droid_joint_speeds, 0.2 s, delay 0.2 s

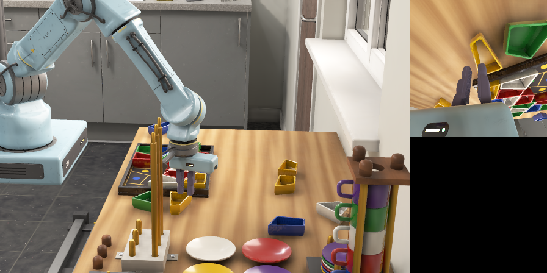R joints 44 46 18 99 -33 44 -98, 513 -281 51, 0 0 -100, -96 29 0, 13. Torso joints 513. Base. Camera 633 -1724 678, -5 94 -33, 100 5 1

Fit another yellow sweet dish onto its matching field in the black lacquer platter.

[-0.04, 0.11, -0.04, -0.02, -0.01, -0.11, 0.07, 0.82, 0.000, 0.000, 0.000, 0.00]
